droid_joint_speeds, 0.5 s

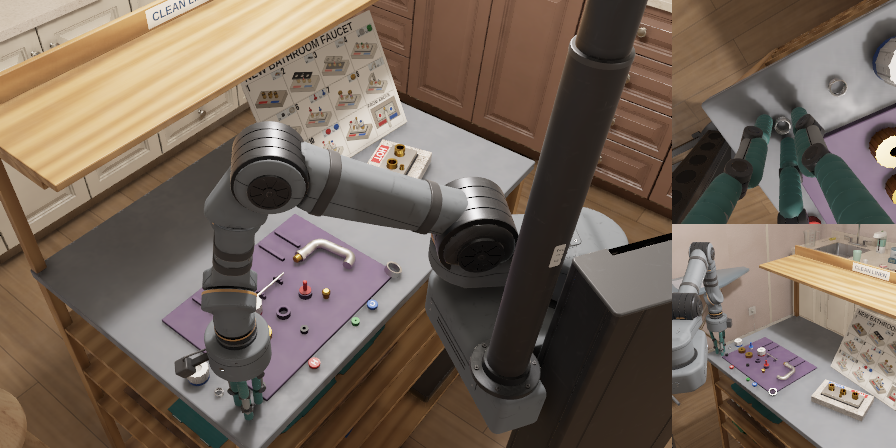R joints -76 0 60 111 -1 11 114, 182 477 18, -1 0 -100, 68 74 -1, 23. Torso joints 886. Base. Camera -472 540 1072, 68 -23 -70, -32 -95 0

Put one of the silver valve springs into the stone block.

[-0.01, 0.01, 0.02, -0.02, -0.06, 0.00, 0.06, 1.00, 0.000, 0.000, 0.000, 0.000]
